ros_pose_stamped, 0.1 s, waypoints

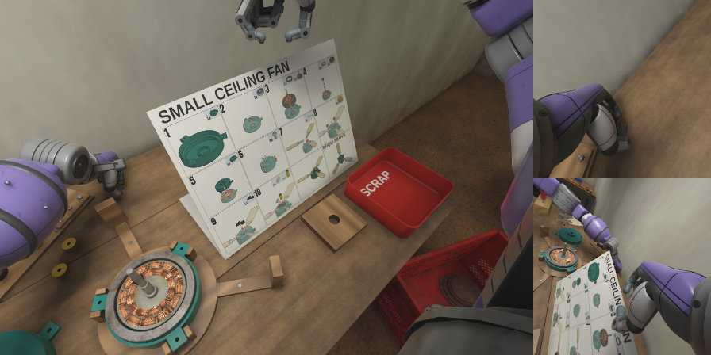R 463 -332 322, 0 0 -100, 61 79 0, 16, tips 17 25 106, 17 69 108, 6 44 74, -10 40 66. L 682 -36 -3, 0 0 -100, -92 38 0, 9, tips 18 -30 106, 18 -64 108, 6 -43 65, -10 -41 59. Base. Head -40 49. Camera 153 -50 488, 50 -42 -76, -65 -76 0
right_pose: {position: {x: 0.4627, y: -0.3316, z: 0.3216}, orientation: {x: 0.322, y: 0.947, z: 0.001, w: 0.001}}
right_gripper: {position: 0.0158}
right_thumb: {thumb_x: 0.0167, thumb_y: 0.0253, thumb_z: 0.1062}
right_index: {index_x: 0.0173, index_y: 0.0687, index_z: 0.1079}
right_middle: {middle_x: 0.0063, middle_y: 0.0435, middle_z: 0.0740}
right_ring: {ring_x: -0.0099, ring_y: 0.0405, ring_z: 0.0660}
left_pose: {position: {x: 0.6824, y: -0.0356, z: -0.0025}, orientation: {x: 0.557, y: -0.831, z: 0.002, w: 0.001}}
left_gripper: {position: 0.0087}
left_thumb: {thumb_x: 0.0177, thumb_y: -0.0299, thumb_z: 0.1062}
left_index: {index_x: 0.0177, index_y: -0.0637, index_z: 0.1075}
left_middle: {middle_x: 0.0063, middle_y: -0.0434, middle_z: 0.0651}
left_ring: {ring_x: -0.0099, ring_y: -0.0412, ring_z: 0.0585}
base: {forward: 0.0000, left: 0.0000, turn_left: 0.000}
head: {pan: -0.705, tilt: 0.859}

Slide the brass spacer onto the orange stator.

right_pose: {position: {x: 0.4628, y: -0.3318, z: 0.3216}, orientation: {x: 0.323, y: 0.946, z: 0.005, w: 0.004}}
right_gripper: {position: 0.0161}
right_thumb: {thumb_x: 0.0176, thumb_y: 0.0243, thumb_z: 0.1068}
right_index: {index_x: 0.0170, index_y: 0.0695, index_z: 0.1085}
right_middle: {middle_x: 0.0063, middle_y: 0.0437, middle_z: 0.0726}
right_ring: {ring_x: -0.0099, ring_y: 0.0405, ring_z: 0.0661}
left_pose: {position: {x: 0.6803, y: -0.0350, z: 0.0458}, orientation: {x: 0.553, y: -0.833, z: -0.002, w: 0.002}}
left_gripper: {position: 0.0000}
left_thumb: {thumb_x: 0.0176, thumb_y: -0.0317, thumb_z: 0.1050}
left_index: {index_x: 0.0182, index_y: -0.0605, index_z: 0.1063}
left_middle: {middle_x: 0.0063, middle_y: -0.0444, middle_z: 0.0645}
left_ring: {ring_x: -0.0099, ring_y: -0.0413, ring_z: 0.0584}
head: {pan: -0.691, tilt: 0.858}
